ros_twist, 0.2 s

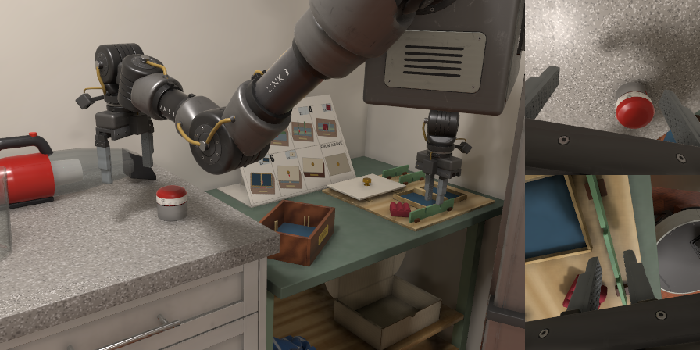R 123 -528 840, 0 0 -100, -89 46 0, 26. L 625 96 1019, 0 0 -100, 0 -100 0, 110. Base. Camera -72 866 1339, 43 -84 -31, -89 -46 1

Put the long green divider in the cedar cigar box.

right_twist: {linear: {x: 0.003, y: -0.002, z: -0.021}, angular: {x: 0.00, y: 0.05, z: 0.00}}
right_gripper: {position: 0.026}
left_twist: {linear: {x: 0.001, y: 0.003, z: 0.000}, angular: {x: 0.00, y: 0.00, z: 0.00}}
left_gripper: {position: 0.110}
cmd_vel: {linear: {x: 0.000, y: 0.000}, angular: {z: 0.00}}
